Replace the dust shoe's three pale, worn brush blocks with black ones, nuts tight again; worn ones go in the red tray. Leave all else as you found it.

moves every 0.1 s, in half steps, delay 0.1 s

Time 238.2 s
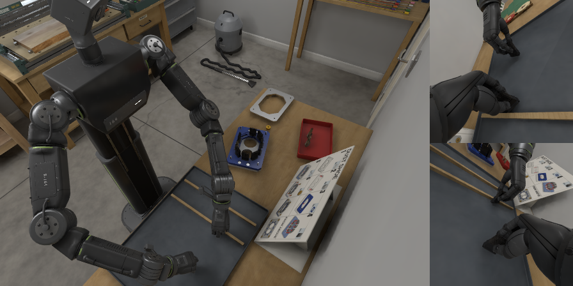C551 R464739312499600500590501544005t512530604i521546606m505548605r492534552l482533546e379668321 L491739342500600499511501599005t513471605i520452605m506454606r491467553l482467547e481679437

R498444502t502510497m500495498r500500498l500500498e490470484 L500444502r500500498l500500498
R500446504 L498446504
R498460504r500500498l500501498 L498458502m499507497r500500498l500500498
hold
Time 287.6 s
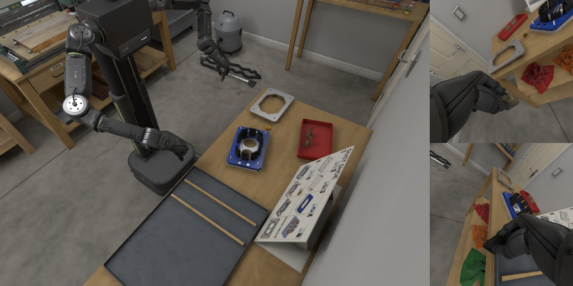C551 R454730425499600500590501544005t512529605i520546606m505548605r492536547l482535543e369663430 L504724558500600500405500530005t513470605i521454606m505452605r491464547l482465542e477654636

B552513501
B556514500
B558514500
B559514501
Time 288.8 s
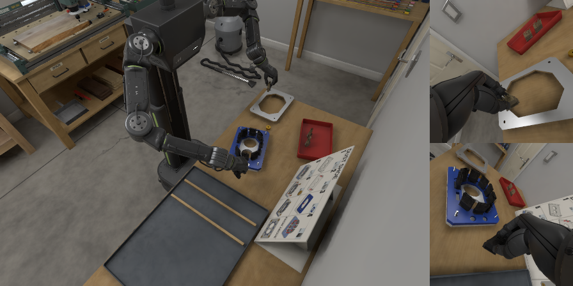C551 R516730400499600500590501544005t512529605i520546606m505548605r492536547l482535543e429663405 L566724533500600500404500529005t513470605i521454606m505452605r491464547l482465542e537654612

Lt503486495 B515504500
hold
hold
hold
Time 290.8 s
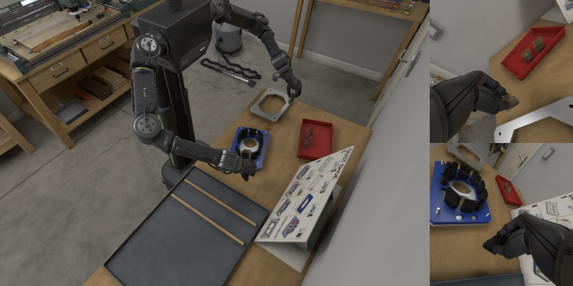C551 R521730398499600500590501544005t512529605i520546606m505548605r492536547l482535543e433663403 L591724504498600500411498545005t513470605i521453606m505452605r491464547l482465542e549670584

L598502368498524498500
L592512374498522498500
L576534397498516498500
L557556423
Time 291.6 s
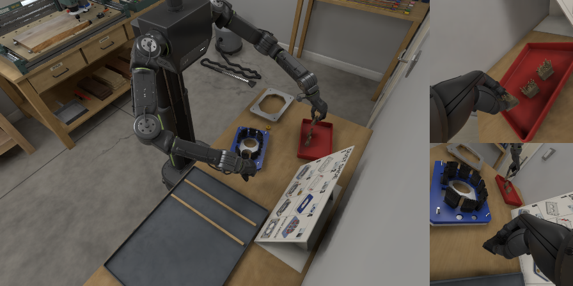C551 R521730397499600500590501544005t512529605i520546606m505548605r492536547l482535543e433663403 L613736476498600500419498559005t513470605i521453606m505452605r491464547l482465542e552674549

L498536502
L498526502
hold
hold
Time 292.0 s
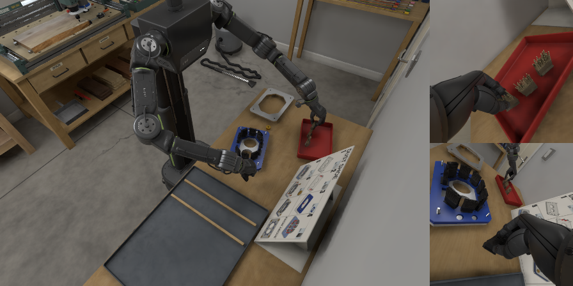C551 R521730397499600500590501544005t512529605i520546606m505548605r492536547l482535543e433663403 L613742476499600500419499559005t513470605i521453606m505452605r491464547l482465542e551675547

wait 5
L498498504
hold
hold
hold
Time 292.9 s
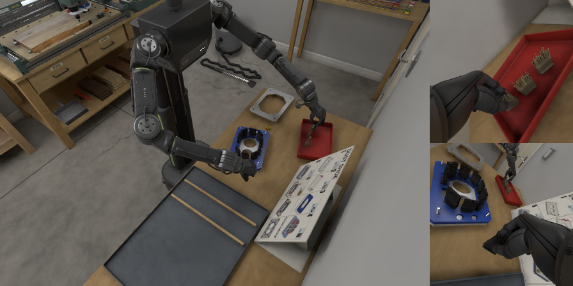C551 R521730397499600500590501544005t512529605i520546606m505548605r492536547l482535543e433663403 L613742476499600500419499558005t513470605i521453606m505452605r491464547l482465542e550675547

R498486510 Lt502490497i499506499m500504499
R496476518 Lt501497499i500502499m500501499
R495464534500506500500 Lt500501500i500500499m500499500
R491462550500514500500 L496496502t500501500i499499500
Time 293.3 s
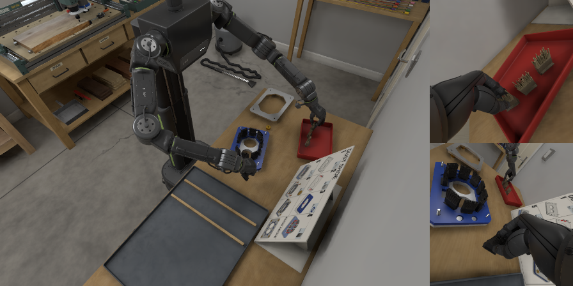C551 R521728399499600500590501544005t512529605i520546606m505548605r492536547l482535543e432662403 L613742476499600500419499558006t513471605i521453607m505451605r491464547l482465542e550675547

R489470572500530502500 L496488502t500501500i499498500m500498500
R486482592502544502500 L496480502t500502500i499497500m500497500
R484492608502554502500 L498468502t500505500i500494500m500494500r500501501l500501501
R482496616504560500500 L500462504t500509499i500489499m500490500
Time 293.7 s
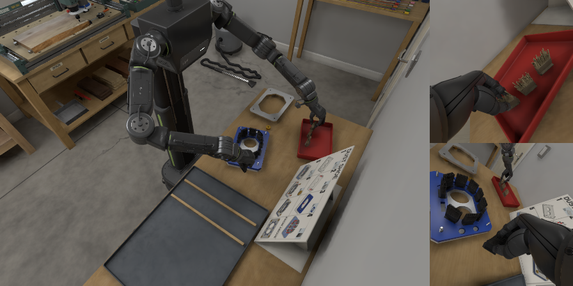C551 R519724409498600499596502530005t512529605i520546606m505548605r492536547l482535543e426660402 L613741476499600500419499558011t513473605i520450606m505448605r491464547l482465543e551675548

R484496620504562500500 L500452502t500510499i500489499m500489500r500500504l500501503
R484496618504564500500 L498448506m500494500r500501503l500501503
R486496612502562498500 L492448520t500503500r500501506l501501505
R488496604502560498500 L485450542498500502500r500501504e513486564
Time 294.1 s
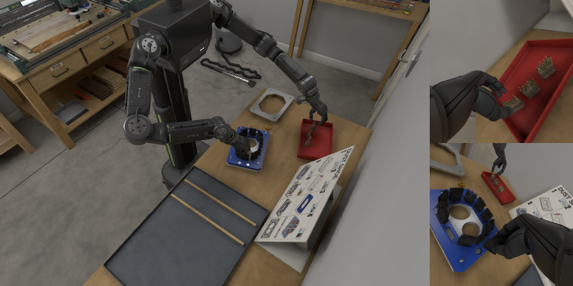C551 R516724427497600502600503498005t512529605i520546606m505548605r492536547l482535543e424666405 L613734476499600500419499558032t513483604i520438605m505438605r492465550l482467546e553673552

R490494590502552498500 L473460577494498506500t500506500i500495500m500495500r500500503l500500503e508488602
R489496576502544498500 L464470611488496510500t500509500i500491500m500491500r500500502e501486634
R491496560502534500500 L455482639482494514500l500500501
R493496544500526500500 L449492657478492518500
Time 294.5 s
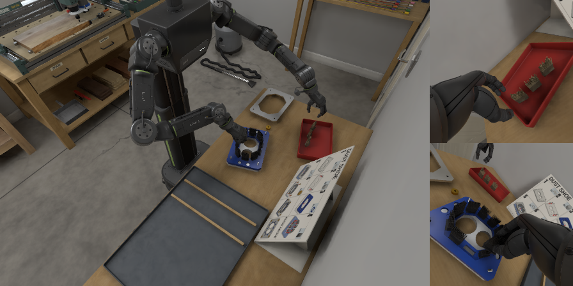C551 R515724441498600504596503471005t512529605i520546606m505548605r492536547l482535543e427674410 L609728487497600497418499557045t513489605i520432606m505432605r492466555l482467549e553671570

R495496528500516500500 L445496665476492520500m500499500
R496498514 L445498667476492522500
L443498667474492522500
L443500667474492520500
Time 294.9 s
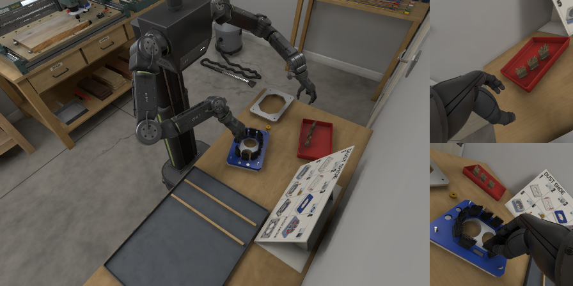C551 R514723446499600504593503462005t512529605i520546606m505548605r492536547l482535543e429677411 L601727512488598484416498554050t513492605i520429605m505429605r492466555l482467550e547664596

L443502667474492520500
L445506665474492520500
L453528647478492516500
L462552623484492510500
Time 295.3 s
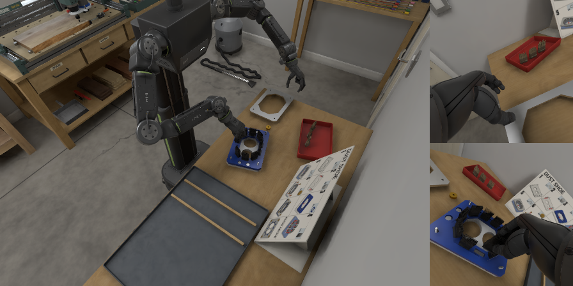C551 R514723446499600504593503462005t512529605i520546606m505548605r492536547l482535543e429677411 L592728536478593470414496552050t513492605i520429605m505429605r492466555l482467550e540648613

L476566590
L483564562
L489546538
hold
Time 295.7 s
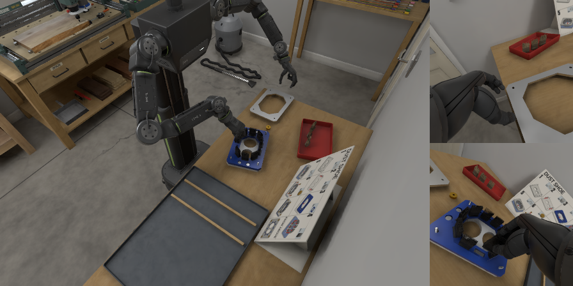C551 R514723446499600504593503462005t512529605i520546606m505548605r492536547l482535543e429677411 L588738550476590465413496549050t513492605i520429605m505429605r492466555l482467550e537649615

hold
hold
hold
hold
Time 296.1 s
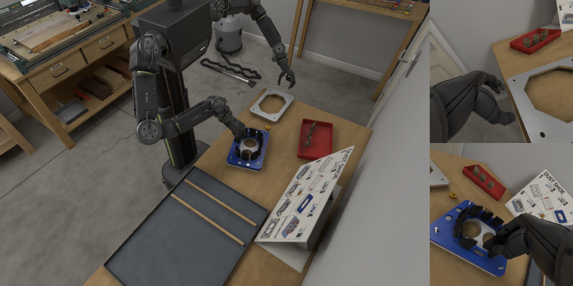C551 R514723446499600504593503462005t512529605i520546606m505548605r492536547l482535543e429677411 L588740552476591465413496549050t513492605i520429605m505429605r492466555l482467550e536650615

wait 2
R496500498 L498498498
L498498496
hold
R496500498
hold
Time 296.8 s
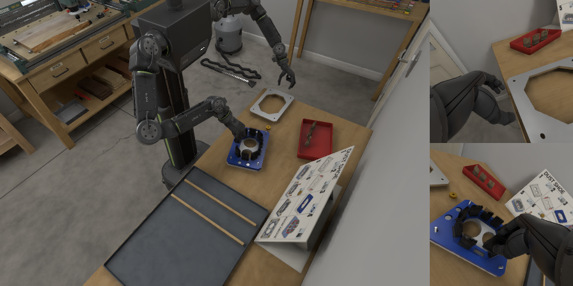C551 R514724445499600504593503462005t512529605i520546606m505548605r492536547l482535543e428677411 L588740551476590465413496549050t513492605i520429605m505429605r492466555l482467550e536650615

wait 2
R498506502492500502500
R500516504488502504500
R500528504486502504500
R500538504490502504500
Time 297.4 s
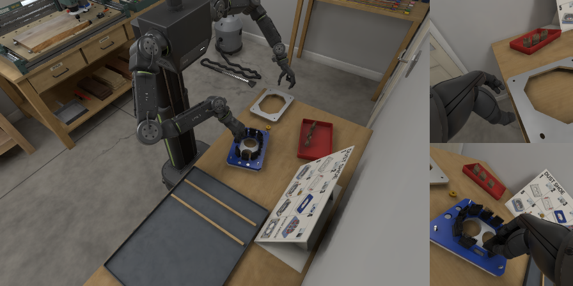C551 R514725445497600500592503462005t512529605i520546606m505548605r492536547l482535543e430678413 L588740551476590465413496549050t513492605i520429605m505429605r492466555l482467550e536650615

R498548502
R498552500
R498546500
R498536500
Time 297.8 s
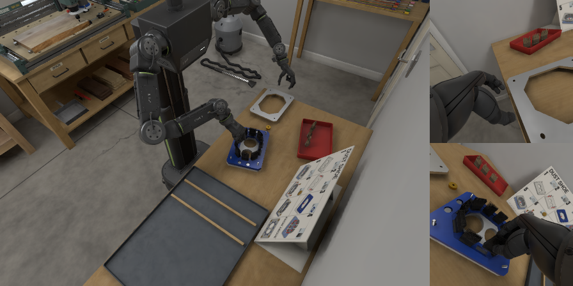C551 R515732446496600497592503461005t512529605i520546606m505548605r492536547l482535543e431681415 L588740551476590465413496549050t513492605i520429605m505429605r492466555l482467550e536650615

R496524500e502504504
R496516500e502500500
hold
R498504498
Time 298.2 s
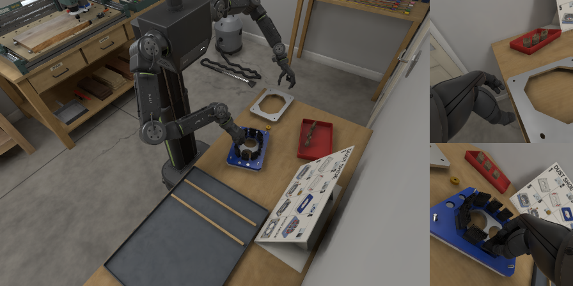C551 R514736446496600497592503461005t512529605i520546606m505548605r492536547l482535543e431682415 L588740551476590465413496549050t513492605i520429605m505429605r492466555l482467550e536650615

hold
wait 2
R498500502
R496502502500500498500
R496504502
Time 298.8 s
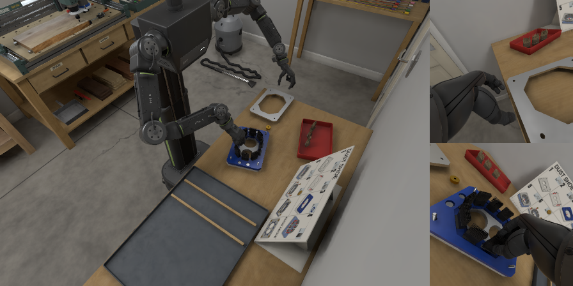C551 R515737446496600497592503461005t512529605i520546606m505548605r492536547l482535543e431682415 L588740551476590465413496549050t513492605i520429605m505429605r492466555l482467550e536650615

R496504502
R498504502
R498504500
R498504500
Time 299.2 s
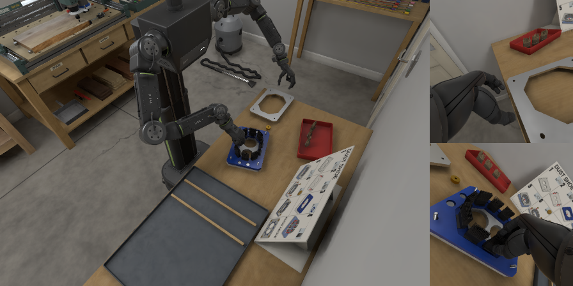C551 R515738446496600497592502461005t512529605i520546606m505548605r492536547l482535543e430682416 L588740551476590465413496549050t513492605i520429605m505429605r492466555l482467550e536650615

hold
hold
hold
R498498500
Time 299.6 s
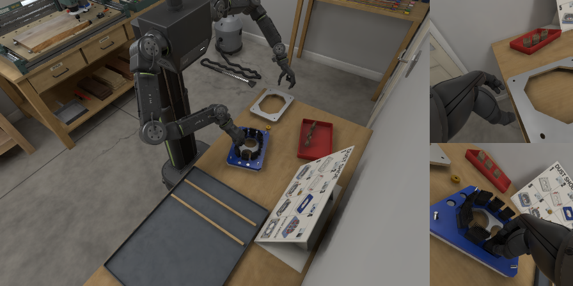C551 R515738446496600497592502461005t512529605i520546606m505548605r492536547l482535543e430682416 L588740551476590465413496549050t513492605i520429605m505429605r492466555l482467550e536650615

R498498502
R498498504498500500500
hold
hold
hold
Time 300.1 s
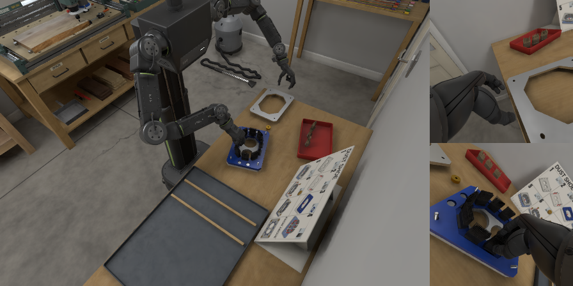C551 R515738446496600496592502461005t512529605i520546606m505548605r492536547l482535543e431683416 L588740551476590465413496549050t513492605i520429605m505429605r492466555l482467550e536650615

R498500500502500500500
hold
R498502498504500498500
R498504498504500498500
